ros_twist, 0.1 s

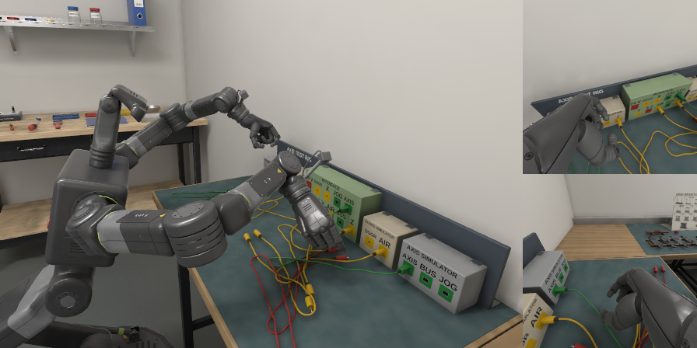R 626 -422 103, 56 -14 -82, -24 -97 0, 14, tips 15 26 124, 15 67 126, 7 43 74, -10 40 66, -21 39 59. L 621 45 204, 9 -51 -85, -99 -17 0, 13, tips 17 -27 106, 17 -67 108, 6 -44 74, -10 -40 66, -21 -39 59. Base. Camera 214 -999 531, 32 88 -35, 94 -34 2

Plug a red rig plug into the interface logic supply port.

right_twist: {linear: {x: 0.001, y: 0.005, z: 0.002}, angular: {x: -0.02, y: 0.01, z: 0.00}}
right_gripper: {position: 0.014}
right_thumb: {thumb_x: 0.000, thumb_y: 0.000, thumb_z: 0.000}
right_index: {index_x: 0.000, index_y: 0.000, index_z: 0.000}
right_middle: {middle_x: 0.000, middle_y: 0.000, middle_z: 0.000}
right_ring: {ring_x: 0.000, ring_y: 0.000, ring_z: 0.000}
right_little: {little_x: 0.000, little_y: 0.000, little_z: 0.000}
left_twist: {linear: {x: 0.001, y: 0.006, z: -0.001}, angular: {x: 0.00, y: 0.00, z: 0.00}}
left_gripper: {position: 0.013}
left_thumb: {thumb_x: 0.000, thumb_y: 0.000, thumb_z: 0.000}
left_index: {index_x: 0.000, index_y: 0.000, index_z: 0.000}
left_middle: {middle_x: 0.000, middle_y: 0.000, middle_z: 0.000}
left_ring: {ring_x: 0.000, ring_y: 0.000, ring_z: 0.000}
left_little: {little_x: 0.000, little_y: 0.000, little_z: 0.000}
cmd_vel: {linear: {x: 0.038, y: 0.142}, angular: {z: -0.16}}
